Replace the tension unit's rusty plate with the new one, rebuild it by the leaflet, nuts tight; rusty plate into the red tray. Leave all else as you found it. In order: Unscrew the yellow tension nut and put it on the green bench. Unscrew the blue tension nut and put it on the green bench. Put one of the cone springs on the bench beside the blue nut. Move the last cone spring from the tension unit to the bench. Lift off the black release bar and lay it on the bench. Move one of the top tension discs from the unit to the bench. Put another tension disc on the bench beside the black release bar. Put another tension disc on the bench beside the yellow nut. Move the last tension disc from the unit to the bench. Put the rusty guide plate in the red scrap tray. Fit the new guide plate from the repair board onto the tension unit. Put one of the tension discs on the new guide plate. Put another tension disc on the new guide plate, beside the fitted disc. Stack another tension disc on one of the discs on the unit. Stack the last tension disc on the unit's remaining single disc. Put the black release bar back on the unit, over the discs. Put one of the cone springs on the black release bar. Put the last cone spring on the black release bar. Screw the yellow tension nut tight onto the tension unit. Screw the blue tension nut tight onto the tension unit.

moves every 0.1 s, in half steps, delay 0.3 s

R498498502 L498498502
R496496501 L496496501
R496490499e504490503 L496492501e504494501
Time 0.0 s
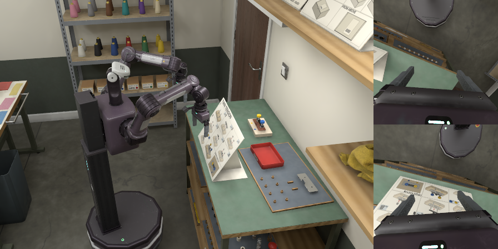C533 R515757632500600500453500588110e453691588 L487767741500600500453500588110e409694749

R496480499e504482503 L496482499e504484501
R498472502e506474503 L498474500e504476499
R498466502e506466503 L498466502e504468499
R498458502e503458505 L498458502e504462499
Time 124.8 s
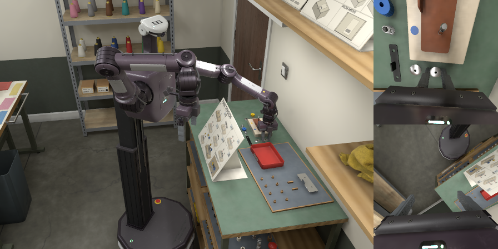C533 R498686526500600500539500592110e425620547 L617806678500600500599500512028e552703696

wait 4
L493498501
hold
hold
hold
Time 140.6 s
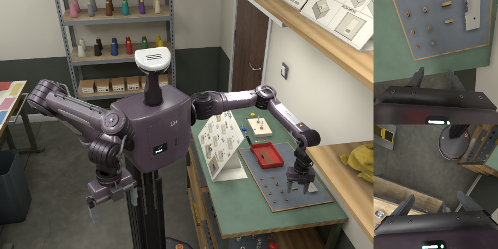C533 R447686422500600500580500560110e394620477 L623776537500600500600500492058e584685596

L559498587500486500500
L561498584500486500500
L559500581501486498500
L557504580501486498500
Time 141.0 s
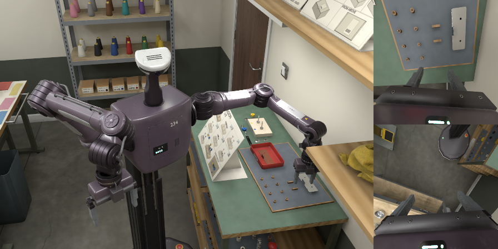C533 R447685423500600500580500560110e393620477 L636776555499600500600501503062e583685601

L554514579501484498500
L541534560500484500500
L525552538500486500500
L509544516501492498500
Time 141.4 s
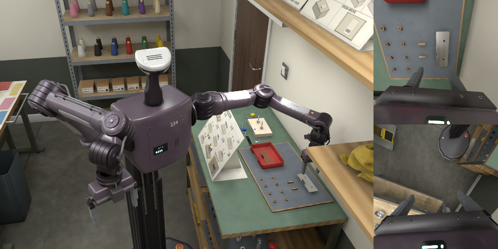C533 R447685422500600500580500560110e394620477 L650777573500600500599500514062e584687598

L499524504
L496506501
hold
hold
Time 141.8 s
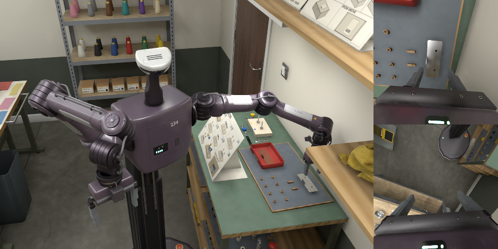C533 R447685422500600500580500560110e394620477 L654786578499600500598501521062e585691592

hold
hold
L496498499
L492506504
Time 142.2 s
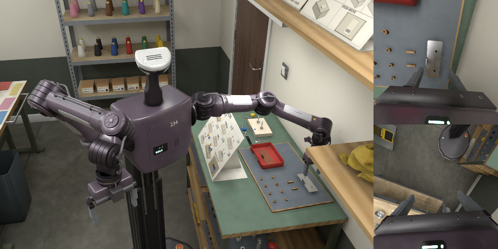C533 R447685422500600500580500560110e394620477 L653787578500600500598500521062e585691592

L484518511
L481534513e498504506
L489550507
L496554501
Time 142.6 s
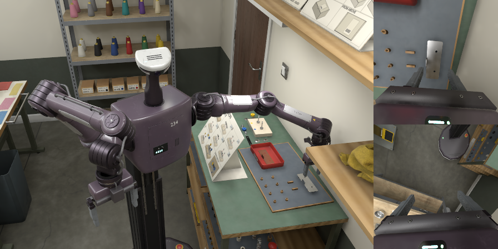C533 R447685422500600500580500560110e394620477 L652789579500600500598500521062e585692594

L496548499
L498532499
L497516501
L495504503
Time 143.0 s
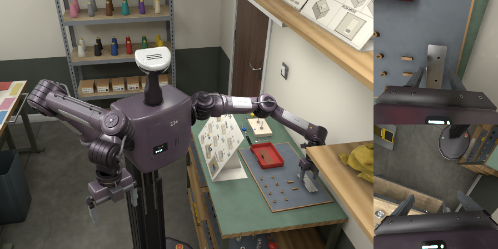C533 R447685422500600500580500560110e393620477 L651799580500600500598500521062e585695591

hold
hold
L498498499
L498498499500500500476
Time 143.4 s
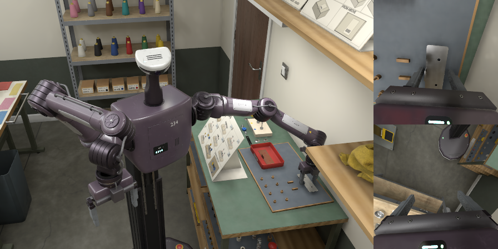C533 R447685422500600500580500560110e393620477 L651803580500600500598500521062e585698589

hold
hold
hold
hold
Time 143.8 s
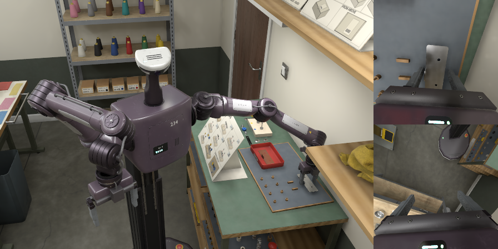C533 R447685422500600500580500560110e393620477 L651803580500600500598500521062e585698588

hold
hold
hold
hold
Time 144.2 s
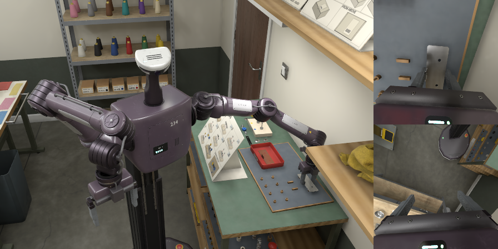C533 R447685422500600500580500560110e393620477 L651803580500600500598500521048e585698588

hold
L496472501
L496444501
L492424499
L485418495
L469422485
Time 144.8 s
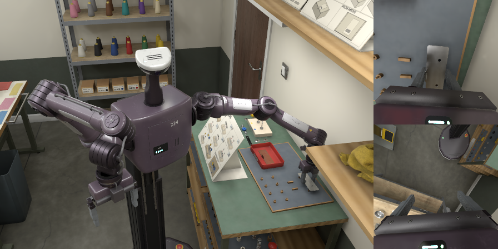C533 R447685422500600500580500560110e393620477 L652798580500600500598500521047e585694592

L456436479
L455454478
L460470480
L474484489
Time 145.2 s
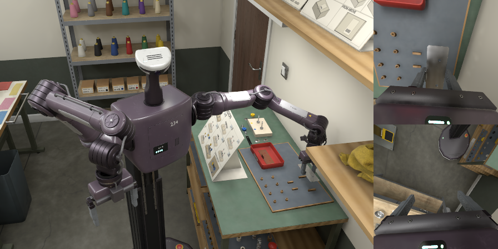C533 R447685422500600500580500560110e393620477 L647783578500600500598500521047e582688601

hold
hold
hold
hold
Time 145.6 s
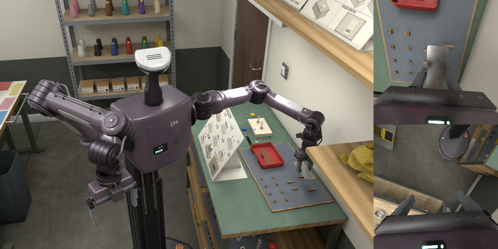C533 R447685422500600500580500560110e394620477 L641778574500600500598500521047e579685608

hold
B500500502
B499501507
B496502514
B493503522
